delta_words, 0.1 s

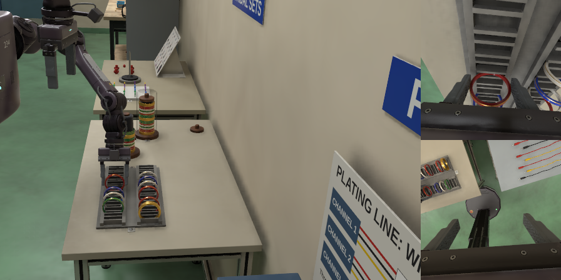R -324 310 1074, 0 100 0, -6 0 -100, 110. L -296 813 1510, 6 92 -40, 99 0 15, 68. Base. Camera 858, 2 39 92, 100 -5 0

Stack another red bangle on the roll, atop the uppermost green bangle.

R right 0 tipaway 0 L up 32 tipaway 3 cw 2 tipright 2 close 8 B500500500
